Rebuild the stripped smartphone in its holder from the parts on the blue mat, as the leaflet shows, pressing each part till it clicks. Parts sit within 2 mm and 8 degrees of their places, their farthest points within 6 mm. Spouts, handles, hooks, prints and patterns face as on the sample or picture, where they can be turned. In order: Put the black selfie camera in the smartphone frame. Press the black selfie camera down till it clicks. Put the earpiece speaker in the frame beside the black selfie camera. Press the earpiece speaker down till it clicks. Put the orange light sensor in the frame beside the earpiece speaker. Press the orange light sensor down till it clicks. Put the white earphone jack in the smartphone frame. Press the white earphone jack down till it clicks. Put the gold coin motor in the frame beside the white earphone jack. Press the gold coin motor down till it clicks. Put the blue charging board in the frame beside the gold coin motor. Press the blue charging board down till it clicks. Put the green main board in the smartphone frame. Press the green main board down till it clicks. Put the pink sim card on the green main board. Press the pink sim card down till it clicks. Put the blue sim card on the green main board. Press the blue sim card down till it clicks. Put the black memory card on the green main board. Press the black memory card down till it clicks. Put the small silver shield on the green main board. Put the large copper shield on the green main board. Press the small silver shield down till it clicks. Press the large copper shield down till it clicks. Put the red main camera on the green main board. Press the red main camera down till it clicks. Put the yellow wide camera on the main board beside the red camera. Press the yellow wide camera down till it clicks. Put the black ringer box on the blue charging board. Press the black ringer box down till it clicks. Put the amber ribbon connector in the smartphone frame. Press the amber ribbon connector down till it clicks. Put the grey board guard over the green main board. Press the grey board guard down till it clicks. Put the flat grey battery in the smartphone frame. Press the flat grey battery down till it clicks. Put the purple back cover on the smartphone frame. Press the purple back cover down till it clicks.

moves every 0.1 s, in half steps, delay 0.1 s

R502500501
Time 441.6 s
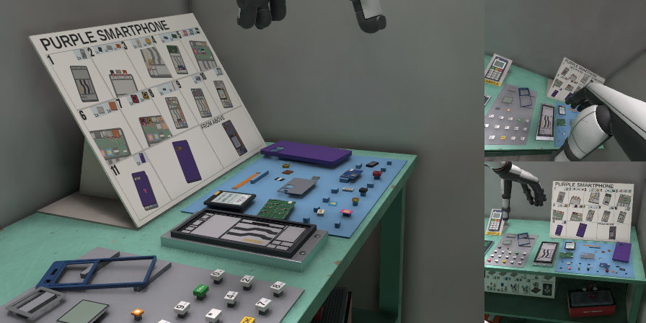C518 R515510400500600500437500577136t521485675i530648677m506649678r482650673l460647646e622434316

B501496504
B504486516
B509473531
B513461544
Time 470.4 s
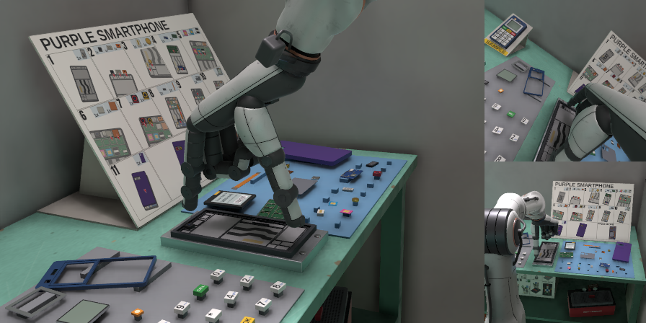C518 R495570423504600498416505554096t522488676i521648676m509561605r486557593l470556584e616478373

hold
hold
R499510493
R496522484
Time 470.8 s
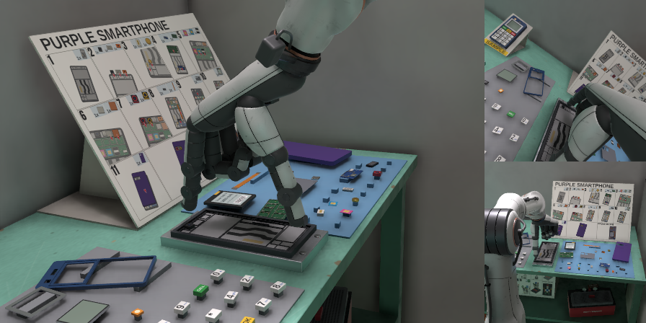C518 R495570423504600498416505554099t522484675i522647677m508562606r486557594l470556584e615478373

R497524489
R502516496
hold
hold
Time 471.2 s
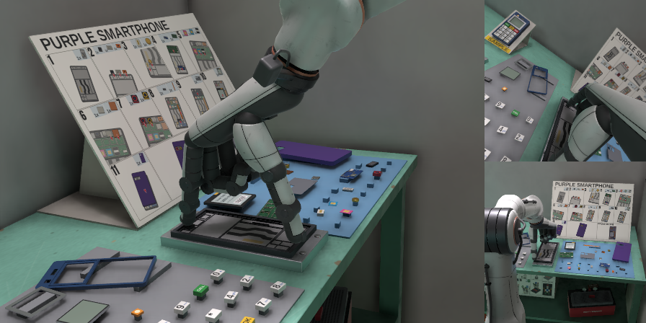C518 R494574421504600498416505554099t522484675i522647677m508562606r486557594l470556584e614478373

hold
hold
Ri500502499
hold
R503500503499496499500
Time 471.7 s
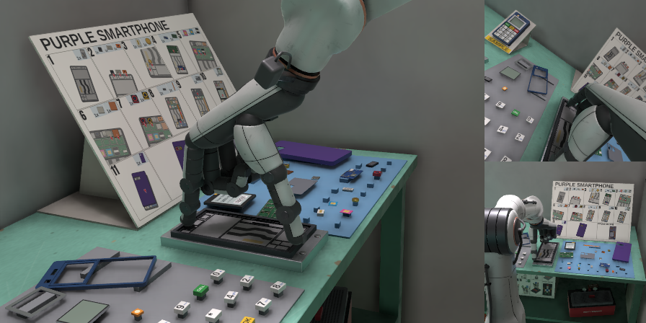C518 R494574421504600498416505554098t522484675i522646677m508562606r486557594l470556584e615478373

R506500506499490499500
R505500509500486500500i500505498
R507500510500484500500
R507498510499484499500i500506498
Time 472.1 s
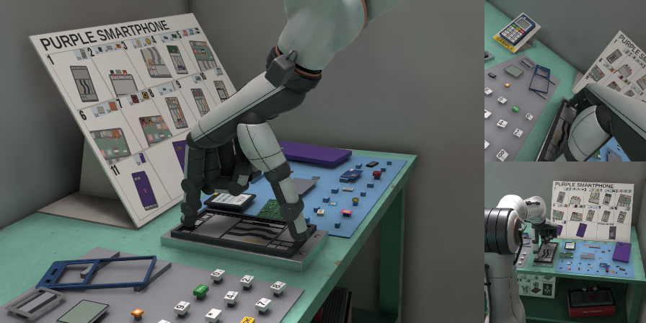C518 R495574422505600499412505547098t522484675i522646677m508562606r486557594l470556584e615478374

R507498510499484499500
R504498507500488500500i500506498
R501498504
R501496501i500499500
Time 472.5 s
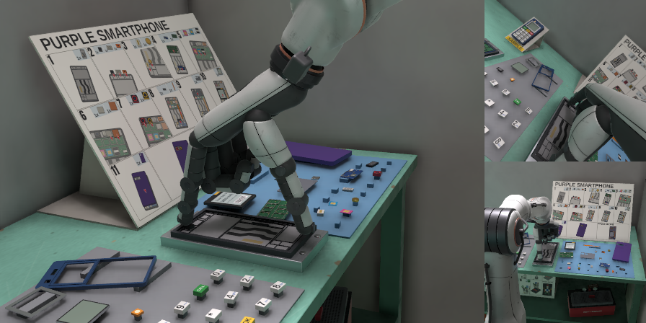C518 R496574424505600499407505537101t522484675i522652675m508562606r486557594l470556584e615478374

R501490501i500497501
R503482503i500497501
R504476504
R504478507
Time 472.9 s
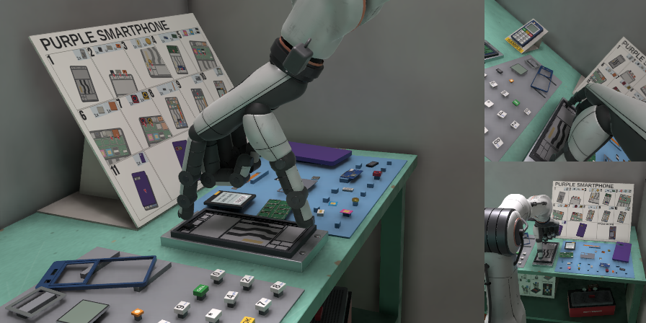C518 R496571424505600499407505537100t522484675i522649676m508562606r486557594l470556584e615478374

R505486509
R504494507
hold
hold
